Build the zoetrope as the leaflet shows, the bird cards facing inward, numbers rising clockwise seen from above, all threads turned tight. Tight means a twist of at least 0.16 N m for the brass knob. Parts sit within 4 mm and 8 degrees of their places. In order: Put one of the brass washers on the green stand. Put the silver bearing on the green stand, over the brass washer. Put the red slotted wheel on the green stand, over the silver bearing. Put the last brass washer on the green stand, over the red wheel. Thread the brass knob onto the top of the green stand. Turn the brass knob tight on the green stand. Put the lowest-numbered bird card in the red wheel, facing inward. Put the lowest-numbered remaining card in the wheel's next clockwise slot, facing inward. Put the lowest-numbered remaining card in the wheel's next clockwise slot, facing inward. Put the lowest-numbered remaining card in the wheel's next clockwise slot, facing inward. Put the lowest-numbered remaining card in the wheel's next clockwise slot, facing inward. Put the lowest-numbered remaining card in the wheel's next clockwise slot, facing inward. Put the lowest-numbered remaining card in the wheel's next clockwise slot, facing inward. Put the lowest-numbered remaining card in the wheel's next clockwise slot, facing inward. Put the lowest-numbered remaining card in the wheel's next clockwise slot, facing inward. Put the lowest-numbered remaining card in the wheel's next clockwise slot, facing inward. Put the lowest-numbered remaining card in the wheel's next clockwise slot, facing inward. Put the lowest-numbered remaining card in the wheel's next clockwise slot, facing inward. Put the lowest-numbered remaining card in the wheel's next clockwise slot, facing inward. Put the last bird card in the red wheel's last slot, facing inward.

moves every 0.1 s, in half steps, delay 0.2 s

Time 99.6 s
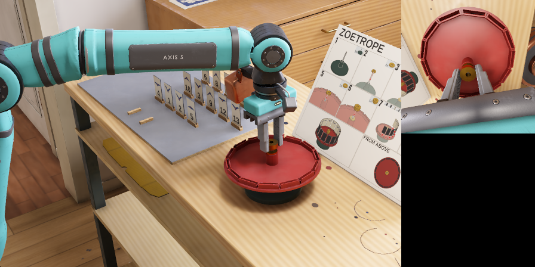C531 R523698561499600500413499451029

R500500500500628498500
R500500500500628498500
R500500500500628498500
R498500500500628498500
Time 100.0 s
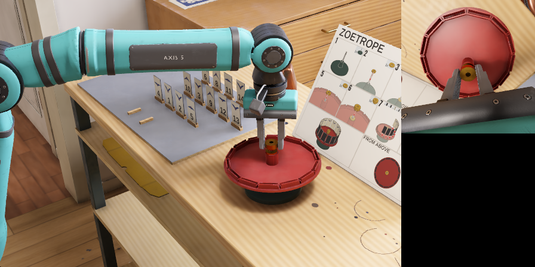C531 R523698561499600500404499528029

R498500500500628498500
R498500500498628498500
R498500500498628498500
R498500500498628498500
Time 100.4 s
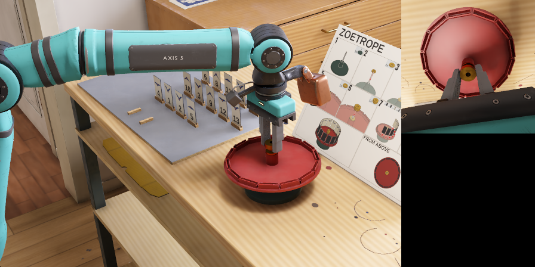C531 R523698561500600501454499589029

R498500500498628500500
R498500500498628500500
R498500500498628500500
R498500500498626500500
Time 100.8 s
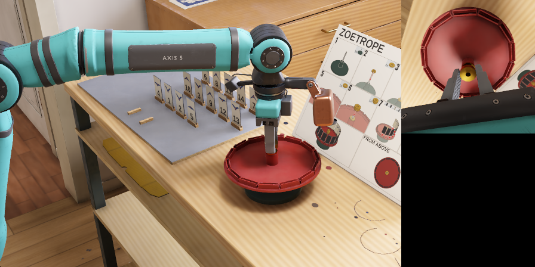C531 R523699561500600500532500595029

R498500500500626500500
R498500500500628500500
R498500500500628500500
R498500500498628500500
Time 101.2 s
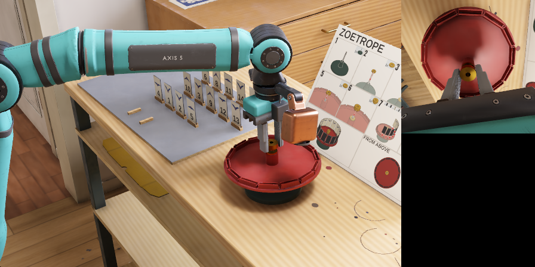C531 R523699561500600500590500543029

R498500502500628500500
R498500502500628500500
R498500502500628500500
R498500502500628500500
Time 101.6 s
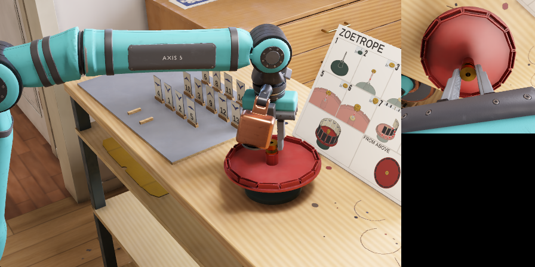C531 R523699561500600500594500465029

R498500502500608500500
R498500502500566500500
hold
hold
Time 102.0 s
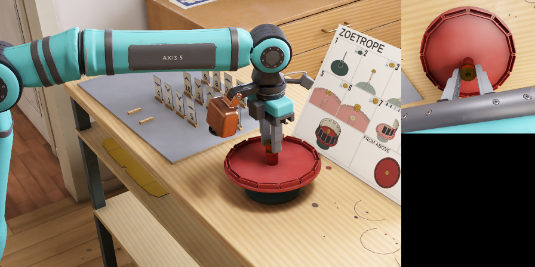C531 R523699561500600500542500409029

hold
R498496500500500500500
hold
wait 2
R498496500500500500500
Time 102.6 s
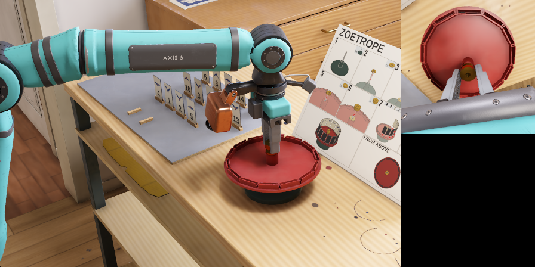C531 R523699561499600500530500405029

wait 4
R498496500500500500510
hold
hold
R496498501
R496498501500478498500
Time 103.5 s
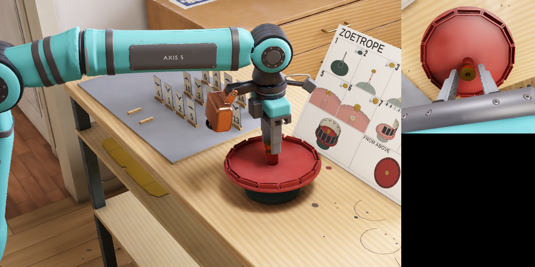C531 R523698561499600500530500405039

R498498502500442498500
R498498502500408500500
R500498502500388500500
R498498500500378500500
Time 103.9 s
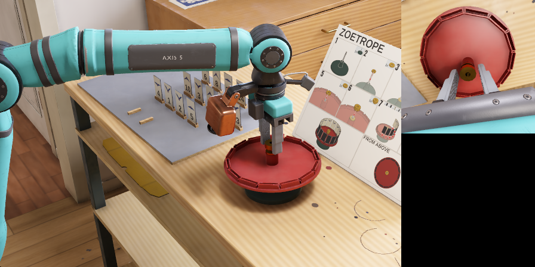C531 R523699561500600500549500413039

R498496500500374500500
R496496501500372500500
R498496500500372500500
R496498501500372500500
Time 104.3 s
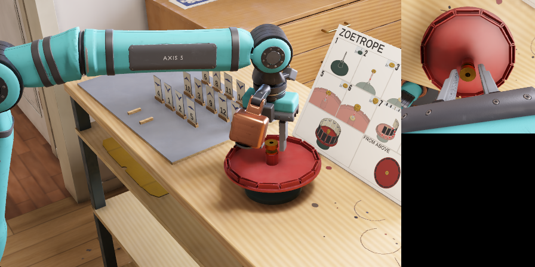C531 R523699561500600500596500471039

R498498500500372498500
R498498500500372498500
R498496500500372498500
R496496501500372500500
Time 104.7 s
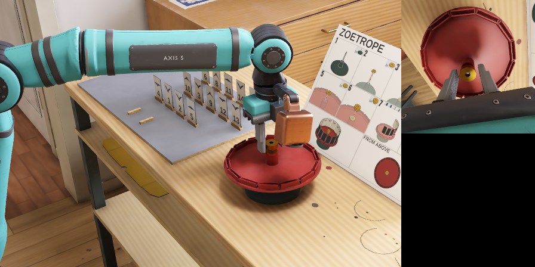C531 R523699561500600500587500549039

R496496501500372500500
R496498501500374500500
R498498500500374500500
R498498500500372500500
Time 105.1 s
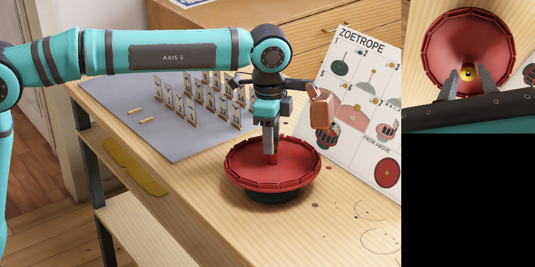C531 R523699561500600500525500597039

R498496500500372500500
R498496500502372500500
R498496500502372500500
R498498500500372500500
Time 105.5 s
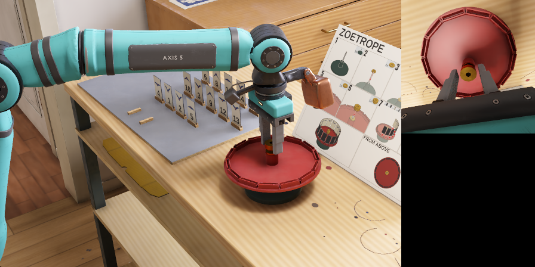C531 R523699561500600500448501585039

R497498503500372500500
R497498503500372502500
R498496500500372502500
R498498500500372500500
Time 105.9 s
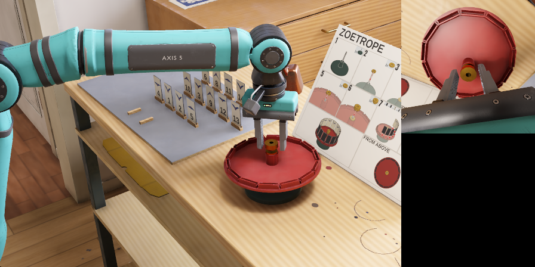C531 R523699561500600500402500521039

R498498500500372500500
R496496501500372500500
R498496500500376500500
R498498500500408500500
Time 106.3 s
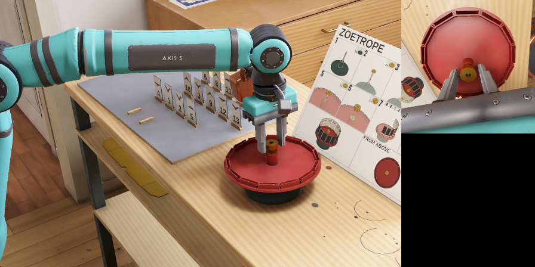C531 R523699561500600500417500444039

R498498500498452500500
hold
hold
hold
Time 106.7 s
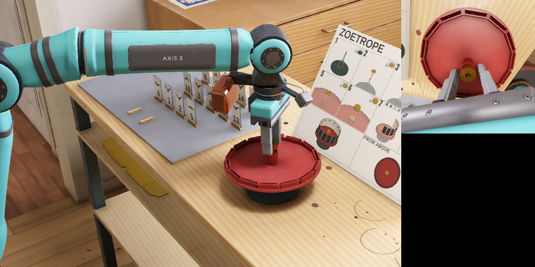C531 R523699561500600500455500411039

R496496501500500500486
hold
hold
hold
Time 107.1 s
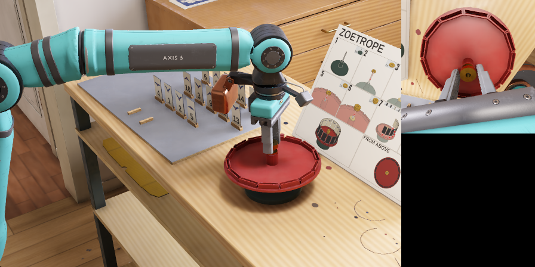C531 R523699561500600500455500411030

R498498500500518500500
R498496502500558500500
R498496502500598500500
R498496502502620500500
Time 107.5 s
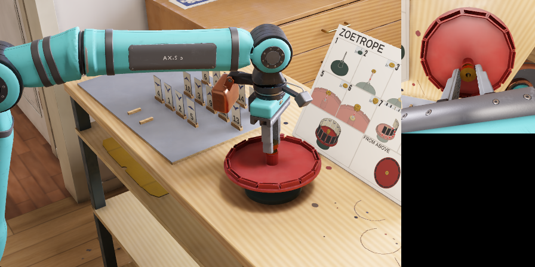C531 R523699561500600500450500414030

R498496502502628498500
R498496502500628498500
R498496502500628498500
R498496502500628498500
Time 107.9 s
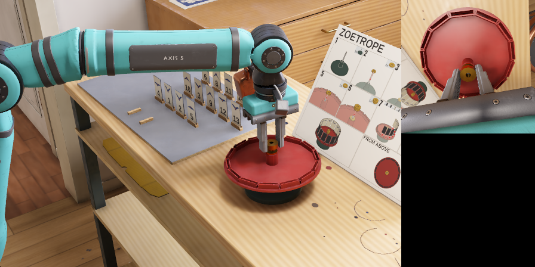C531 R523699561499600500405499470030

R498496502500628498500
R498496502500628498500
R498496502500628498500
R498496502500628498500
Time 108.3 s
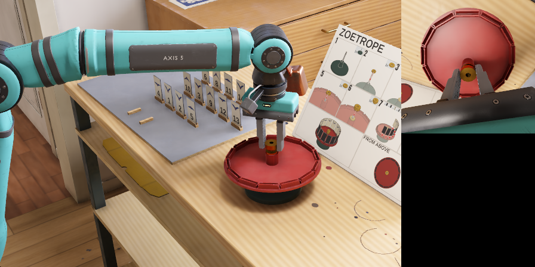C531 R523699561499600500412499548030

R500496502500628498500
R500496502500628498500
R500496500500628498500
R498496500498628498500
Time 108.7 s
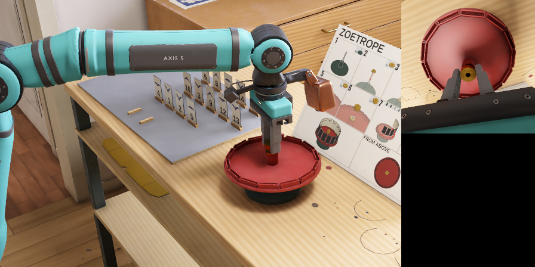C531 R523699561499600500474499597030

R498496500498628498500
R498496500498628498500
R498496500498628498500
R498496500498628500500
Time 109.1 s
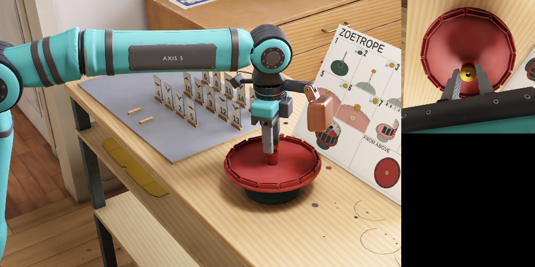C531 R523699561500600500552500586030

R498496500500628500500
R498496500500628500500
R498496500500628500500
R498496500500628500500
